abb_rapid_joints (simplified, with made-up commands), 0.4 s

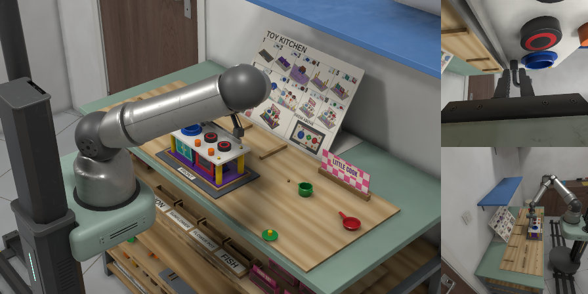R joints 60 61 69 125 -14 28 -83, 449 124 140, 2 75 -66, -100 2 -1, 15. Torso joints 550. Base. Camera -540 -1154 1094, 53 65 -55, 77 -64 0
MoveAbsJ [60.2,60.9,69.0,125.4,-13.8,27.7,-82.7], v10, fine, tool0;
g_MoveTo 15.1;
Set_torso [550.0];
Set_base [0.0,0.0,0.0];

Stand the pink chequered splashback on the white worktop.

MoveAbsJ [63.6,59.9,71.2,125.2,-13.1,31.1,-83.3], v80, fine, tool0;
Set_base [0.0,0.1,0.0];
